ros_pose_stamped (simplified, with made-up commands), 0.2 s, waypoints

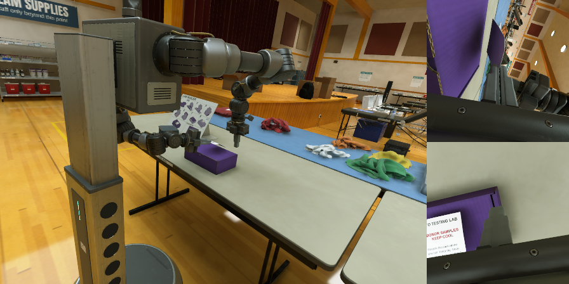R 514 -207 937, 14 -1 -99, -7 -100 0, 0. L 420 -92 939, 94 -28 -17, 17 -1 98, 0. Base. Camera -419 -755 1319, 75 57 -33, 63 -77 11
right_pose: {position: {x: 0.5139, y: -0.2071, z: 0.9373}, orientation: {x: 0.997, y: -0.037, z: 0.070, w: 0.003}}
right_gripper: {position: 0.0000}
left_pose: {position: {x: 0.4196, y: -0.0923, z: 0.9386}, orientation: {x: 0.604, y: 0.469, z: 0.376, w: 0.523}}
left_gripper: {position: 0.0000}
base: {forward: 0.0000, left: 0.0000, turn_left: 0.000}

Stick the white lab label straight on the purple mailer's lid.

right_pose: {position: {x: 0.5148, y: -0.1290, z: 0.9373}, orientation: {x: 0.997, y: -0.037, z: 0.070, w: 0.003}}
right_gripper: {position: 0.0003}
left_pose: {position: {x: 0.4125, y: -0.0915, z: 0.9186}, orientation: {x: 0.606, y: 0.467, z: 0.374, w: 0.524}}
left_gripper: {position: 0.0001}
